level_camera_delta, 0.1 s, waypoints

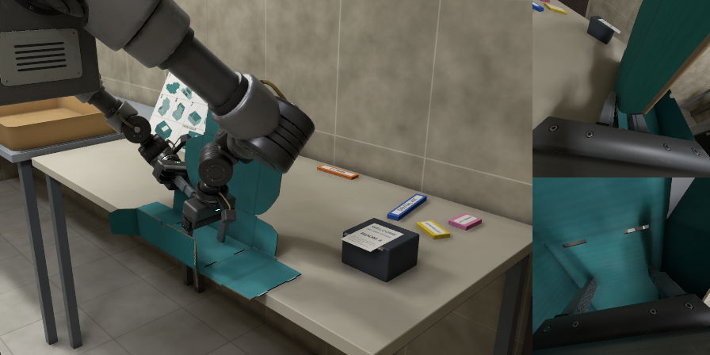R -141 556 1120, -18 97 19, -72 0 -70, 90. L -180 501 1292, 60 31 -74, -69 -29 -67, 19. Base. Camera 1353, 0 34 94, 100 0 0

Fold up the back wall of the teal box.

R500506502500501500501 L500502500507500491481 B500500500
